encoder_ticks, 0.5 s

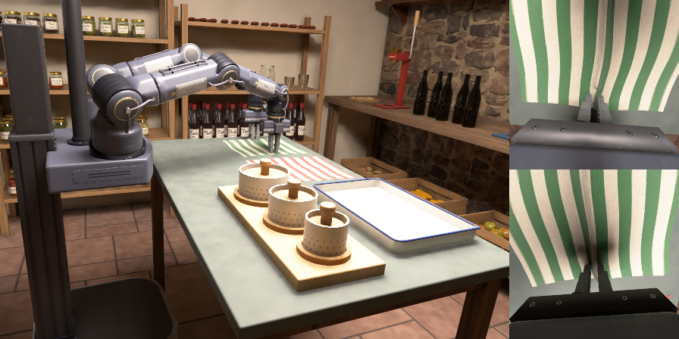R joints -15 82 6 31 -26 74 -61, 659 -14 13, 0 0 -100, 100 -8 0, 12. L joints -3 73 -9 38 -13 70 -89, 677 200 13, 0 0 -100, -100 7 0, 10. Torso joints 538. Base. Camera -78 -1349 417, 42 85 -31, 90 -43 5
1881,2980,2114,2403,1750,2894,1354,12,2019,2880,1950,2478,1904,2843,1030,10,538,0,0,2048

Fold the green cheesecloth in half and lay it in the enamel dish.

1882,2983,2113,2404,1749,2891,1354,4,2020,2880,1950,2479,1904,2841,1030,4,537,0,0,2048
